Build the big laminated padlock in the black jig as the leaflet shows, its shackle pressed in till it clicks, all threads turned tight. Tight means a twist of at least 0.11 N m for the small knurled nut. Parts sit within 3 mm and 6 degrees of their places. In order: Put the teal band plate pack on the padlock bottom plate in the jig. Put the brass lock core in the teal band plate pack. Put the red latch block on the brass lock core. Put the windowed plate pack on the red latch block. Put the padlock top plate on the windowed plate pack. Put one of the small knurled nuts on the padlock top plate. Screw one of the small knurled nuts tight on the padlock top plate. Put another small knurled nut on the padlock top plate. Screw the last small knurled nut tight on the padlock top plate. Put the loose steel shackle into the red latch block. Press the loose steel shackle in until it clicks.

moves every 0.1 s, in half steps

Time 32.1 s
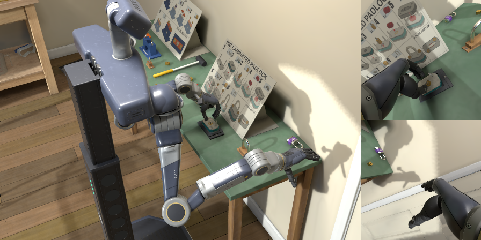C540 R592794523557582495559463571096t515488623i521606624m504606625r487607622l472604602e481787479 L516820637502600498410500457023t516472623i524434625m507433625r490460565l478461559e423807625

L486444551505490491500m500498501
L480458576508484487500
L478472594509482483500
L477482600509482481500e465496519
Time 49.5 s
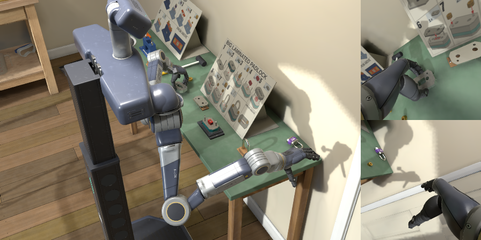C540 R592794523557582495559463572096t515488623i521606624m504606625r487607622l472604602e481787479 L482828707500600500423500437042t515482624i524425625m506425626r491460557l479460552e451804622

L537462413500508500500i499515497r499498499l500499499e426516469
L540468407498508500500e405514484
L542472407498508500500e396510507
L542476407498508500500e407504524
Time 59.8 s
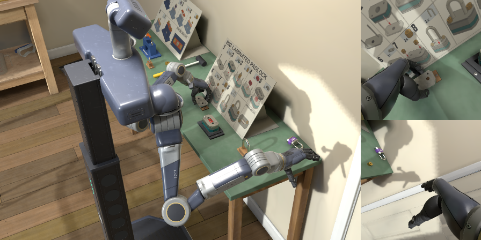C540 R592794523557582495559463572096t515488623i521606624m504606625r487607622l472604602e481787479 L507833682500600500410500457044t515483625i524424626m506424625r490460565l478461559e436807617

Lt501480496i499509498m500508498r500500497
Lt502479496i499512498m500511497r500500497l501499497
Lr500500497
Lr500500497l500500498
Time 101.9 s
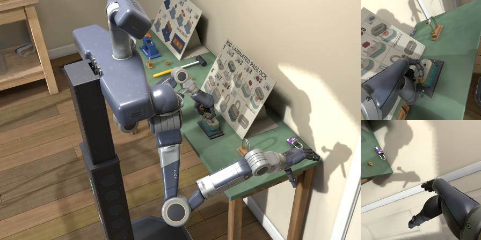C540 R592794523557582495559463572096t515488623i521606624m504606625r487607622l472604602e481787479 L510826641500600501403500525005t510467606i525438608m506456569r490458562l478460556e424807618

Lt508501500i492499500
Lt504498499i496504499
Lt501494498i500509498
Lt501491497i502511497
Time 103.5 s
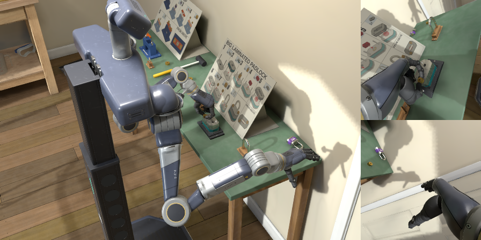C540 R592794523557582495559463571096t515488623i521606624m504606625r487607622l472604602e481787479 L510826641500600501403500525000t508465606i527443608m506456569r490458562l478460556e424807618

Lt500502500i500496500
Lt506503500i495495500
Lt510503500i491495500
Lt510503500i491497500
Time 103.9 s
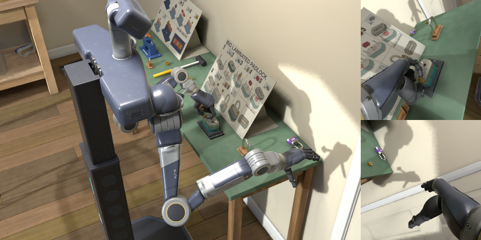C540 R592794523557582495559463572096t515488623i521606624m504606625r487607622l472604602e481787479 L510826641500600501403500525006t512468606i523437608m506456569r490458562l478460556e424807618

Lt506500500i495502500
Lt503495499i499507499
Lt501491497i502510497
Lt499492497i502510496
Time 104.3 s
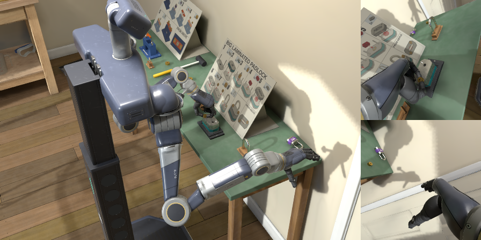C540 R592794523557582495559463572096t515488623i521606624m504606625r487607622l472604602e481787479 L510826641500600501403500525003t518467606i518441608m506456569r490458562l478460556e424807618

Lt498492497
hold
Lt498492497
Lt498491497i503509496
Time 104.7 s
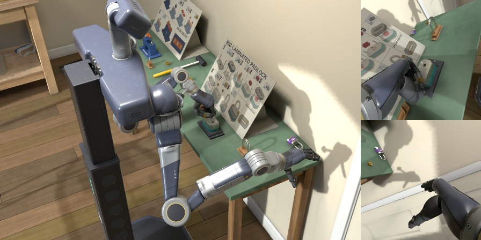C540 R592794523557582495559463571096t515488623i521606624m504606625r487607622l472604602e481787479 L510826641500600501403500525003t516466606i519441608m506456569r490458562l478460556e424807618

Lt498491496
Lt498490496i502510496
Li500510496
hold
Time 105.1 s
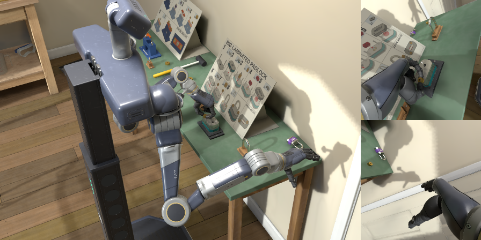C540 R592794523557582495559463571096t515488623i521606624m504606625r487607622l472604602e481787479 L510826641500600501403500525001t512465607i524442609m506456569r490458562l478460556e424807618

L498502502t497498499i502502499
Lt496500499i503500499
Lt495501499i504498499
Lt498502500i501497500
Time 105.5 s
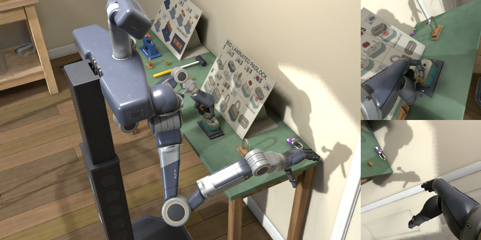C540 R592794523557582495559463571096t515488623i521606624m504606625r487607622l472604602e481787479 L510826641500600501403500525001t507465606i528443608m506456569r490458562l478460556e424807618

Lt504503500i497495500
Lt509503500i492495500
Lt511503500i491497500
Lt508501500i494500500
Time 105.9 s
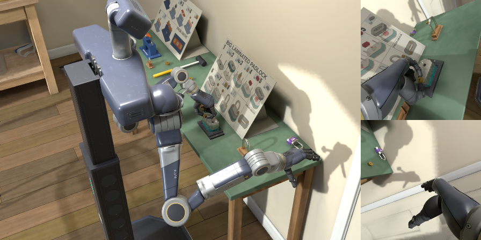C540 R592794523557582495559463571096t515488623i521606624m504606625r487607622l472604602e481787479 L510826641500600501403500525007t515469606i521437608m506456569r490458562l478460556e424807618

Lt504497499i498505499
Lt501493498i500509498
Lt500491497i501510497
Lt498492498
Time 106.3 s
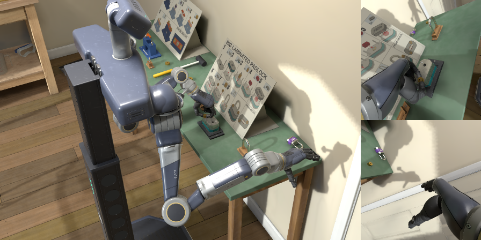C540 R592794523557582495559463572096t515488623i521606624m504606625r487607622l472604602e481787479 L510826641500600501403500525003t519467606i518441608m506456569r490458562l478460556e424807618

hold
Lt498492497i502508496
Lt498492497i503509496
Lt497491496
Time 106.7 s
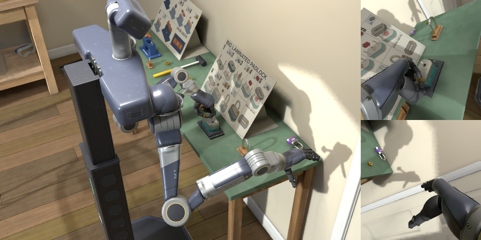C540 R592794523557582495559463571096t515488623i521606624m504606625r487607622l472604602e481787479 L510826641500600501403500525003t516466607i520441609m506456569r490458562l478460556e424807618

Li502509496
Lt498490496i501510496
Li501510496
Lt500489496
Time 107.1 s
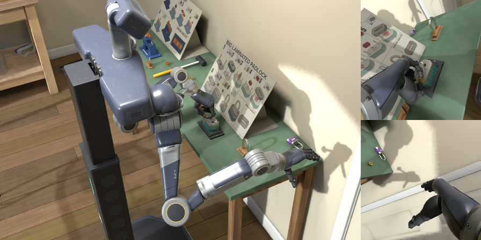C540 R592794523557582495559463571096t515488623i521606624m504606625r487607622l472604602e481787479 L510826641500600501403500525001t511465607i525442609m506456569r490458562l478460556e424807618

Lt496499499i502501499
Lt495501499i503498499
Lt497502499i503497499
Lt501503500i499496500
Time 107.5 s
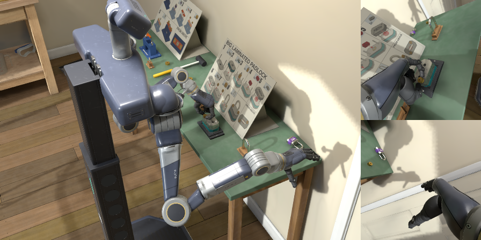C540 R592794523557582495559463571096t515488623i521606624m504606625r487607622l472604602e481787479 L511826641500600501403500525002t506465606i528442608m506456569r490458562l478460556e424807619

Lt507503500i494495500
Lt510503500i490496500
Lt510502500i492498500
Lt506499499i496503499
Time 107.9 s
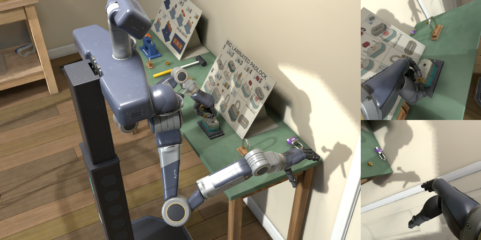C540 R592794523557582495559463572096t515488623i521606624m504606625r487607622l472604602e481787479 L510826641500600501403500525007t516469606i519437608m506456569r490458562l478460556e424807618

Lt502495498i500508498
Lt500491498i501510498
Lt498492498i501509497
hold
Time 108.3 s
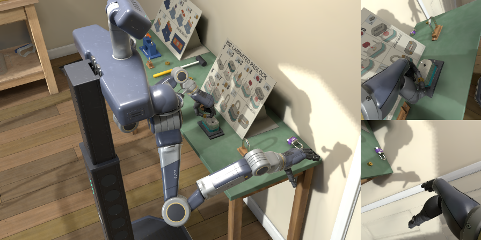C540 R592794523557582495559463571096t515488623i521606624m504606625r487607622l472604602e481787479 L510826641500600501403500525003t518467606i518441608m506456569r490458562l478460556e424807618

Lt498492497i502508496
Lt498492497
Lt497491496i503509496
Li503509496
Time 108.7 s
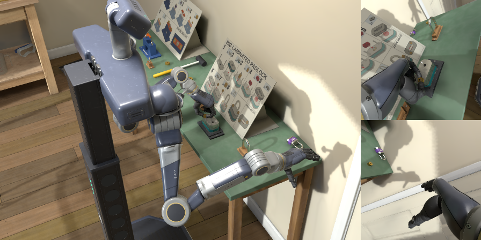C540 R592794523557582495559463571096t515488623i521606624m504606625r487607622l472604602e481787479 L510826641500600501403500525003t515466606i520441608m506456569r490458562l478460556e424807618

Lt498490496i503510496
hold
Lt500490497i499510496
Lt498498500i501502500
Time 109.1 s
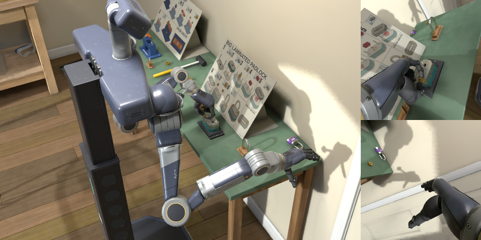C540 R592794523557582495559463571096t515488623i521606624m504606625r487607622l472604602e481787479 L511826641500600501403500525000t510465606i526443608m506456569r490458562l478460556e424807618

Lt497501500i503499500
Lt497502499i503497499
Lt500502499i501496499
Lt505503500i496495500
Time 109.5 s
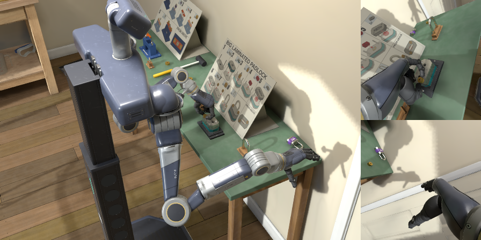C540 R592794523557582495559463572096t515488623i521606624m504606625r487607622l472604602e481787479 L510826641500600501403500525003t507466606i529441608m506456569r490458562l478460556e424807618

Lt509503500i491496500
Lt510503500i490497500
Lt507500500i494501500
Lt503496499i498506499
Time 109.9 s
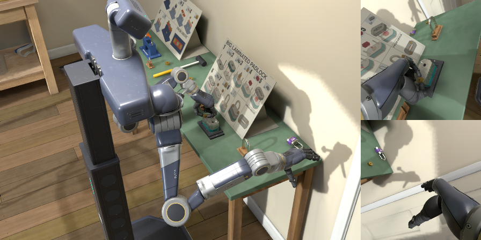C540 R592794523557582495559463571096t515488623i521606624m504606625r487607622l472604602e481787479 L510826641500600501403500525008t518469606i518437608m506456569r490458562l478460556e424807618

Lt501492498i501510498
Lt500491497i501510497
Lt499492498i502509497
Lt498492497
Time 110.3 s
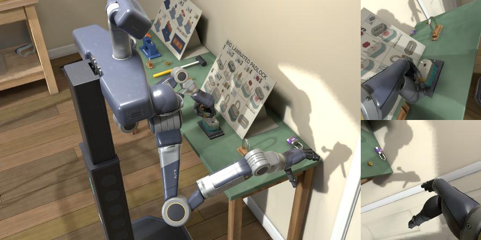C540 R592794523557582495559463572096t515488623i521606624m504606625r487607622l472604602e481787479 L511826641500600501403500525003t518466606i518441609m506456569r490458562l478460556e424807618

hold
Lt497492496i502509496
Lt498491496i503509495
Lt498490496
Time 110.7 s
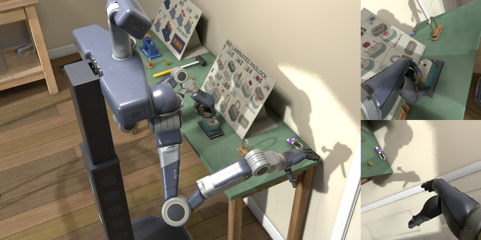C540 R592794523557582495559463571096t515488623i521606624m504606625r487607622l472604602e481787479 L511826641500600501403500525003t514466607i521441609m506456569r490458562l478460556e424807618

Lt499490496i501510495
Lt500490497i500510496
hold
Lt497500500i502500500
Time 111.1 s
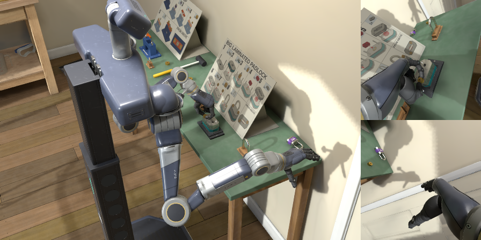C540 R592794523557582495559463571096t515488623i521606624m504606625r487607622l472604602e481787479 L510826641500600501403500525000t509464607i526444608m506456569r490458562l478460556e424807618

Lt497503500i503497500
Li502496500
Lt503503500i498496500
Lt508503500i493495500
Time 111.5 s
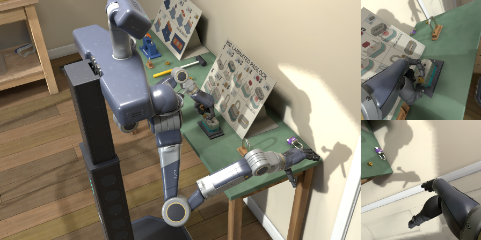C540 R592794523557582495559463572096t515488623i521606624m504606625r487607622l472604602e481787479 L510826641500600501403500525003t507466606i528440608m506456569r490458562l478460556e424807618

Lt511503500i490496500
Lt508501499i492499499
Lt505498499i497504499
Lt501494498i500508498
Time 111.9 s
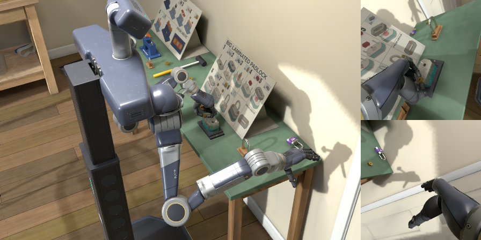C540 R592794523557582495559463572096t515488623i521606624m504606625r487607622l472604602e481787479 L510826641500600501403500525006t518468606i518438608m506456569r490458562l478460556e424807618

Lt501491497i502510497
Lt498492497i501509497
hold
Lt498492497i502508496
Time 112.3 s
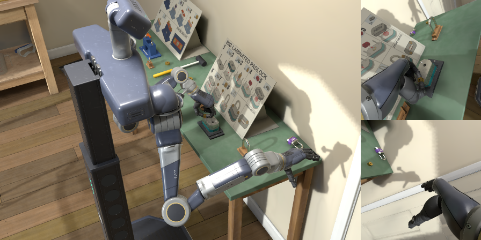C540 R592794523557582495559463571096t515488623i521606624m504606625r487607622l472604602e481787479 L510826641500600501403500525003t517466606i518441608m506456569r490458562l478460556e424807618

Lt498492497i503509496
Lt498491496
Lt498491496i502509496
Lt498490496i501509496
